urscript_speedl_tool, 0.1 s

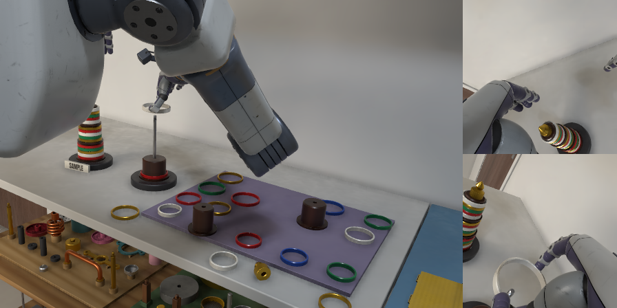R -158 260 1116, -17 96 24, -32 -28 91, 82, tips 55 7 103, 21 77 126, 4 132 119, -15 127 112, -33 115 95. L -327 131 1126, 0 100 0, -14 0 -99, 96, tips 15 12 123, 21 -106 124, 4 -106 125, -13 -107 122, -28 -104 102. Base. Camera 468, 2 32 95, 100 -7 0

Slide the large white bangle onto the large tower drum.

speedl(in_tool([0.000, -0.037, 0.136, 0.00, 0.00, 0.00]), a=5) # right
rq_move(75) # right
set_thumb([0.000, 0.000, 0.000]) # right
set_index([0.000, 0.000, 0.000]) # right
set_middle([0.000, 0.000, 0.000]) # right
set_ring([0.000, 0.000, 0.000]) # right
set_little([0.000, 0.000, 0.000]) # right
speedl(in_tool([0.000, 0.000, 0.000, 0.00, 0.00, 0.00]), a=5) # left
rq_move(0) # left
set_thumb([0.000, 0.000, 0.000]) # left
set_index([0.000, 0.000, 0.000]) # left
set_middle([0.000, 0.000, 0.000]) # left
set_ring([0.000, 0.000, 0.000]) # left
set_little([0.000, 0.000, 0.000]) # left
set_base([0.000, 0.000, 0.00])
